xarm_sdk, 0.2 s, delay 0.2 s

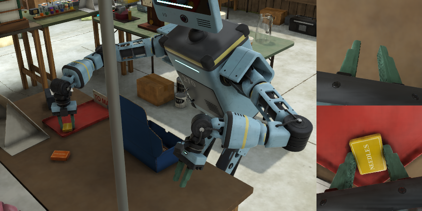R 627 -329 19, -1 0 -100, -90 43 1, 44. L 494 393 115, 42 0 -91, 0 -100 0, 28. Base. Camera 1093 1191 956, -48 -74 -48, -83 55 -2
right.set_servo_cartesian([627.2, -329.4, 19.3, 179.4, -0.3, -115.4])
right.set_gripper_position(339)
left.set_servo_cartesian([493.9, 392.8, 114.9, 179.9, -24.9, 0.3])
left.set_gripper_position(219)
base.move(0.0, 0.0, 0.0)

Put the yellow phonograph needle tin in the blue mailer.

right.set_servo_cartesian([627.6, -329.5, 70.1, 179.5, -0.3, -115.4])
right.set_gripper_position(255)
left.set_servo_cartesian([493.6, 393.1, 115.3, 179.9, -24.9, 0.3])
